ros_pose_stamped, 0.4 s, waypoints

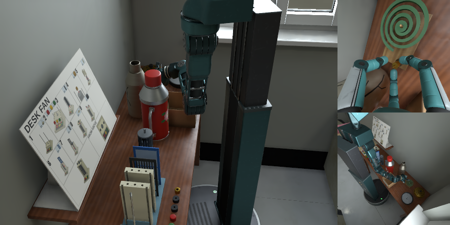R 229 -416 54, 45 -20 -87, -79 36 -49, 31, tips 0 -24 152, 20 12 152, -21 12 152. Base. Camera 353 1135 1094, -11 -79 -60, -99 16 -3
pose: {position: {x: 0.2293, y: -0.4165, z: 0.0543}, orientation: {x: -0.526, y: 0.812, z: -0.215, w: 0.137}}
gripper: {position: 0.0312}
thumb: {thumb_x: 0.0000, thumb_y: -0.0241, thumb_z: 0.1525}
index: {index_x: 0.0204, index_y: 0.0118, index_z: 0.1519}
middle: {middle_x: -0.0208, middle_y: 0.0120, middle_z: 0.1522}
base: {forward: 0.0000, left: 0.0000, turn_left: 0.000}

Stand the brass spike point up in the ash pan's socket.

pose: {position: {x: 0.2310, y: -0.4176, z: 0.0502}, orientation: {x: -0.525, y: 0.812, z: -0.216, w: 0.137}}
gripper: {position: 0.0253}
thumb: {thumb_x: 0.0000, thumb_y: -0.0191, thumb_z: 0.1524}
index: {index_x: 0.0164, index_y: 0.0098, index_z: 0.1519}
middle: {middle_x: -0.0168, middle_y: 0.0090, middle_z: 0.1522}
base: {forward: -0.0001, left: 0.0000, turn_left: 0.000}
